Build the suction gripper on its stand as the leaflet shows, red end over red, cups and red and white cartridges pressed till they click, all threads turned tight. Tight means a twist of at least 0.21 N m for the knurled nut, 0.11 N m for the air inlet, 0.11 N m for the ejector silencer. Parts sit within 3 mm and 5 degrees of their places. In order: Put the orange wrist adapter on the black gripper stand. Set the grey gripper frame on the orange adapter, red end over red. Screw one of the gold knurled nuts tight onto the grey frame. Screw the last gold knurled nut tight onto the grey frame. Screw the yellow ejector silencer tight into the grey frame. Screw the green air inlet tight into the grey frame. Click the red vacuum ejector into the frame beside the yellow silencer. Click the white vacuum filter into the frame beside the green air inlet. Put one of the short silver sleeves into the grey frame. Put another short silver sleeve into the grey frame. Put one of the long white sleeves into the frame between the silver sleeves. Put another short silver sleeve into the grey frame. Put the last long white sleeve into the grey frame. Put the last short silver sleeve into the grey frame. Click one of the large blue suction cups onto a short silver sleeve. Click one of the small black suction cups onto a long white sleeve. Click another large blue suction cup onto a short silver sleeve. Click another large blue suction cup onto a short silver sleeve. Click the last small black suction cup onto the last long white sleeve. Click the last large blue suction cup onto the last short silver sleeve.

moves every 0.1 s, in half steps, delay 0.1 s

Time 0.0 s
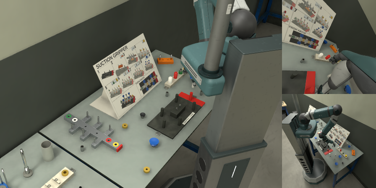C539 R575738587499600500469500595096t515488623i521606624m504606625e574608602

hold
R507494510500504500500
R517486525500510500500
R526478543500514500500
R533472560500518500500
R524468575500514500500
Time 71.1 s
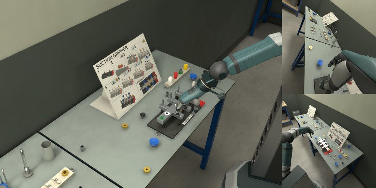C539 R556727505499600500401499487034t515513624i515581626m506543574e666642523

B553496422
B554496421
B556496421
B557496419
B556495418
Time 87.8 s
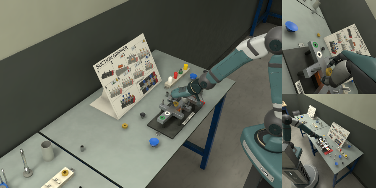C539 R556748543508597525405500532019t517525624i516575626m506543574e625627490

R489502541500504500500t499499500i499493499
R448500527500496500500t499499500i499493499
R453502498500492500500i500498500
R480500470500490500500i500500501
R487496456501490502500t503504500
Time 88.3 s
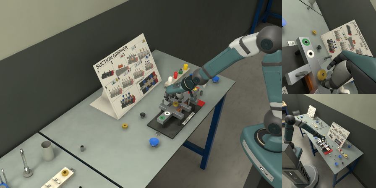C539 R550748548509597524405501532022t510519625i515569625m506543574e620630495

R484498455501490502500t508507500i500501500
R516500463500496500500t508511499
R551500476500504500500t506512499
R547500502498508501500t501504499
R523500530500510500500t499499500
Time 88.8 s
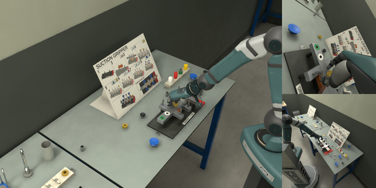C539 R556748539507597525404500529016t517526624i515570625m506543574e624628490

R513502544499512498500t498497500
R518502548499512498500i499495499
R488502539500504500500t499499500
R448500527500496500500i500494499
R453502498500492500500i500499500
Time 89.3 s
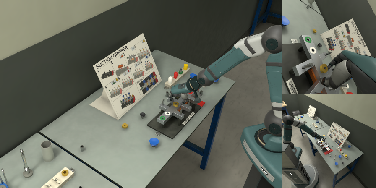C539 R554748549509597524406500535018t516524624i515570625m506543574e623629493

R480500470500490500500
R486496457501490502500
R484498458501492502500t507507500
R506500487500500500500t508512499
R532500515500508500500t506513499
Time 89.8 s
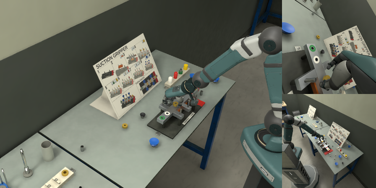C539 R549748542507597525404500527024t514517625i515570625m506543574e620629492

R529498514t503510499
R511500505
Rt499503500
Rt499501500
R503500498t498500500
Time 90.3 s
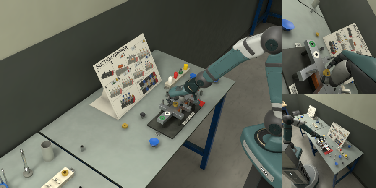C539 R553748544508597525405500531014t518527624i515570625m506543574e622628492

R512500478500498500500t497499500
R520500462500496500500t497498500
R517500486500500500500t498497500
R511502524500506500500t499497500
R513502544499510498500
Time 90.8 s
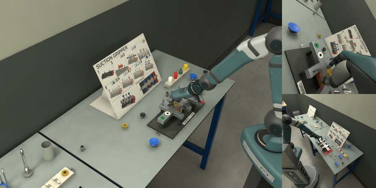C539 R556748541508597525405500530018t515525624i516573626m506543574e625627490

R517502547499512498500i499494499
R487500538500506500500t500499500i499492499
R448500527500498500500i500493499
R454502499500492500500i500499500
R478500471500490500500i500501500
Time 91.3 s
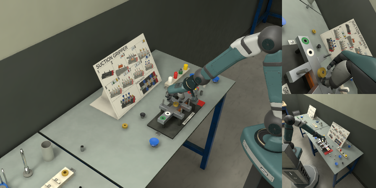C539 R551749550509597524406501534019t514521624i515568625m506543574e621630495

R486496454501490502500
R486498454501490502500t507507500
R517500464500496500500t508511500
R552500477500504500500t505512499
R547498502500508500500t501504500
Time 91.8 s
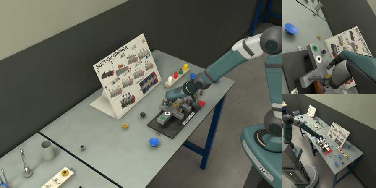C539 R552748540507597525404500527018t516523625i515570625m506543574e622628491

R522500529500510500500t499499500
R514502546499512498500t498497500
R516502549499512498500i499496500
R486502541500504500500i499493500
R448500527500496500500i500494500
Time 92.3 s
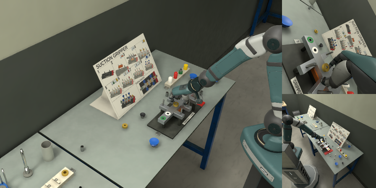C539 R557748547509597524406500535019t515523624i515572625m506543574e624628492

R456502498500492500500i500499500
R480500470501492502500
R484496455501490502500t503504500
R484498455500490500500t508507500
R517500464500496500500t508512499
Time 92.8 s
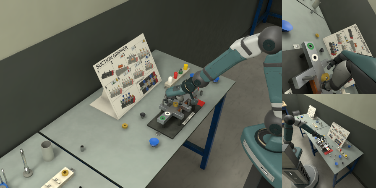C539 R549748543507597525404500528027t511514625i515570625m506543574e620629493

R554500476500504500500t506512499
R547500502500508500500t501504500
R522500529500510500500t499499500
R513502544499512498500t498497500
R516502549499512498500
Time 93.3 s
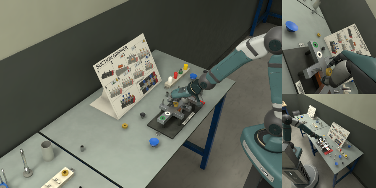C539 R556748542508597525405500532019t517525624i516575626m506543574e625628490

R487502542500504500500t499499500i500493499
R448500527502496499500i500494499
R455502497500492500500i500499500
R480500470500492500500
R486496457501490502500
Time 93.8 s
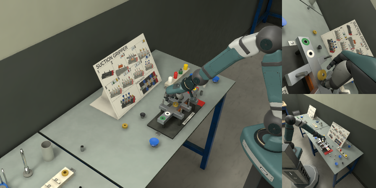C539 R550749548509597524405501532022t510519624i515570625m506543574e620630495

R486498454501490502500t508507500
R516498463t509512500
R551500476500504500500t506512499
R547500502498508501500t501503500
R523500530500510500500t498499500
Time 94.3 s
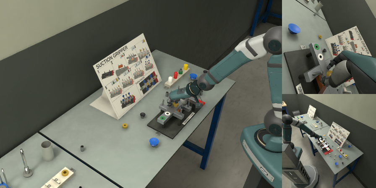C539 R556748539507597525404500529016t518526624i515570626m506543574e624628490

R513502544499512498500t497497500
R516502549499512498500
R489502541500504500500i499493499
R450500526500496500500
R453502498500492500500i500499500
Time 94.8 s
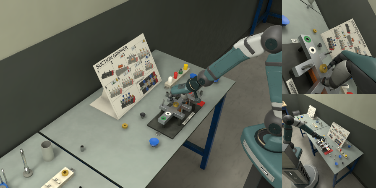C539 R555749549509597524406500535018t515523624i515570625m506543574e623629493

R478500471500490500500
R486498457501490502500
R486498454501490502500t508507500
R518498462500496500500t510512500
R553500474500504500500t507513499
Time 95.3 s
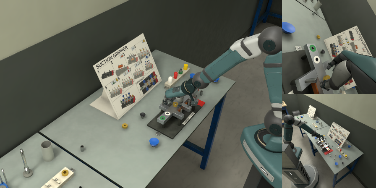C539 R549749541507596525404500527023t514519625i515570626m506543574e620629492

R547500502498508501500t501504500
R523500530500510500500t498499500
R513502544499512498500t497497500
R516502549499512498500
R487502542500504500500i499492499
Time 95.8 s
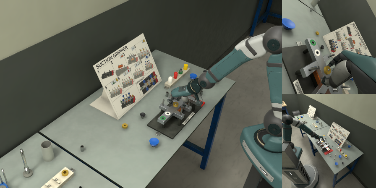C539 R557749545509597524406500534021t516524624i515577626m506543574e624628491

R450500529502496499500i500493499
R453500498500492500500i500499500
R479500468500492500500
R487498456501490502500
R485498460500490500500t508506500
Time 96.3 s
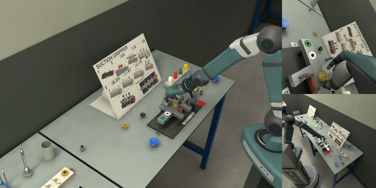C539 R550749546508597525405500530024t506517624i515570626m506543574e620630494

R506498484500500500500t513510500
R531500511500508500500t510514499
R529500514504500499500t506511499
R512500507511490498500t501504500
Rt497498500
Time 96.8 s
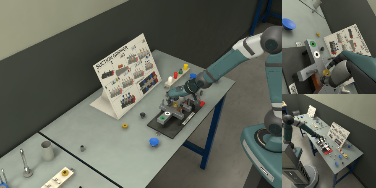C539 R553749544508596528404500527015t519527624i515570626m506543574e622629492

Rt496497500
Rt496496500
Rt498498500
Rt499504500i500494500
R502500499
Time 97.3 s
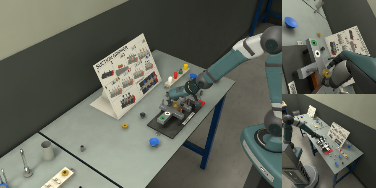C539 R553749544508595530403500525018t515523624i515570626m506543574e622629492

Rt500505500i500494500
R502500499t500499500i500497499
Rt501513496i502484495m500500499
Rt503527490i505471488m500500497
Rt504537484i507462481
Rt503535485m500500497
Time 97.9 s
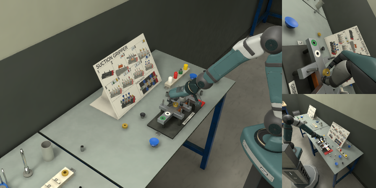C539 R554749544508595530403500526011t516529624i515565625m506543573e622629492

Rt503534485m500500497
Rm500500497
Rm500500497
Rm500500497
R500498500493510504500
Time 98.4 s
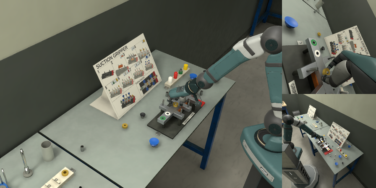C539 R554749544508595530403500526009t516530624i516565625m507544568e622629492

R501498502485522510500m500500497
R501498502483528514500
R501498502483528514500
R502498503483528514500m500501498
R502498503483528514500
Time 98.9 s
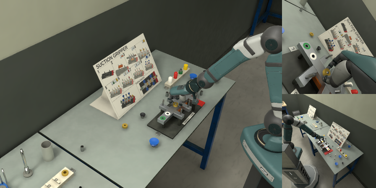C539 R554749544503599515412495546009t512530623i516564625m507544565e623629492

R505498504483528514500
R505498504483530514500t510533485
R505498504483530514500
R505500504483528514500
R505500504483528514500
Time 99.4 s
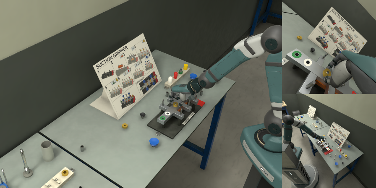C539 R554749544491600499428494569008t509531623i517564625m507545563e623629493

R508500504483530514500t514533485
R508500504483530514500
R507500503484528513500t516533485i505465482
R507500503486524512500
R507500503489520509500
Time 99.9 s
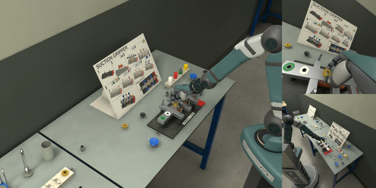C539 R554749545477596488449498586008t508531623i517564625m507545563e624629494

Rt517533485
R506500501498504501500
Rt519533484
hold
R500500500500500500500
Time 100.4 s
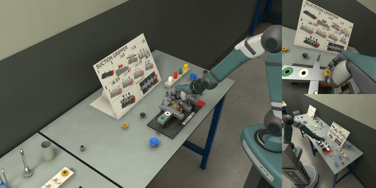C539 R554749545472595486455500589008t509531623i517564625m507545563e624629494

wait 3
Rt515530488i505469486
R504500502t507513497i501487496
R507500503t500499500i500501500
Rt500497500i501503500
Rt500496500i500504500
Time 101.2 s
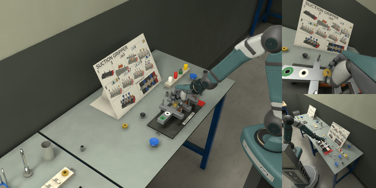C539 R554749545472595486455500589011t510529623i516566626m507545563e624629494

Rt503489500i500509499m500499504
Rt504491501i499510500m500500506
Ri499506500m500500506
Ri499501500m500500506
R500498500t501500501m500499505
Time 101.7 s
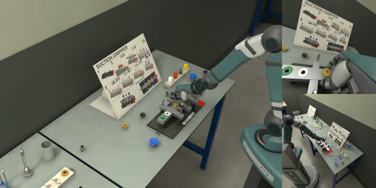C539 R554749545472595486455500589026t514519624i516576625m507544569e624628494

Rt501500500m500499504
hold
hold
R500480500t501493500i500506500
R497460499
R488444496502496499500
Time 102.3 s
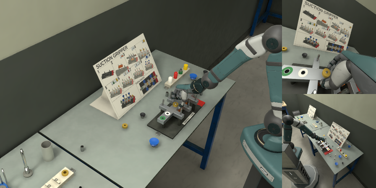C539 R554747545473595486455500589026t515518624i515576625m507543574e625628493

R470438491502488496500
R446448483504478492500i500501500
R426464475506472491500
R416484472507470493500
R412496470509468492500
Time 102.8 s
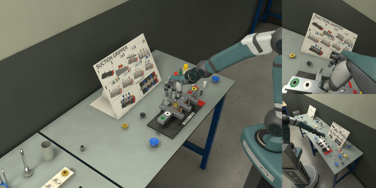C539 R544733542479597486443499582035t515512624i515581625m507543574e628626488

R411508468509468492500
R408516467510470493500
R408526467510470493500
R407532466510470493500
R410540466510470493500
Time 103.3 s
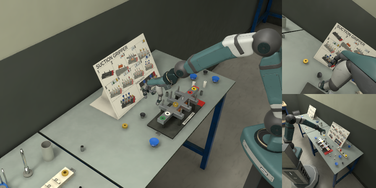C539 R520736534491599490421499561035t515512624i515581625m507543574e613632492

R414548468509472496500
R422554470509476496500
R429556473508478497500
R442552478506484498500
R457546483504488499500
